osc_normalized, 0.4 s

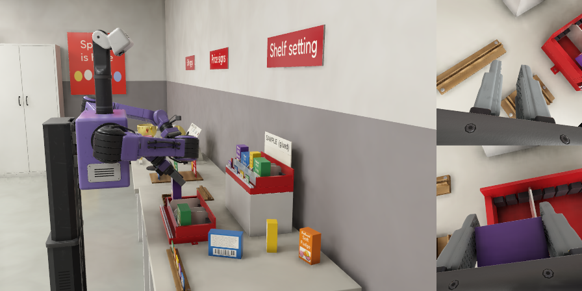R 355 179 158, 69 -1 -72, -1 -100 0, 69. L 402 432 249, 49 -50 -71, -71 -70 0, 20. Base. Camera 104 -1560 628, 23 96 -18, 97 -24 0

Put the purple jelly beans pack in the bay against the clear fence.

[-0.025, -0.001, -0.158, -0.002, -0.001, 0.012, -0.35, 0.000, 0.000, 0.000, 0.000, 0.000, 0.000, 0.56, 0.000, 0.000, 0.000]
